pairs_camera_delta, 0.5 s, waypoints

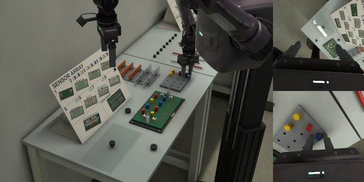R 279 -95 2059, 0 82 57, 91 -23 34, 30. L -99 -125 1303, 0 83 56, -30 -54 79, 110. Base. Camera 1967, 0 -83 -56

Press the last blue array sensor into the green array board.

R: position x=+1 y=-1 z=+0 grip=-30 | L: position x=+0 y=+0 z=+0 rotation rx=+0.0 ry=+0.0 rz=+0.0 | base forward=+0 left=+0 turn_left=+0.0
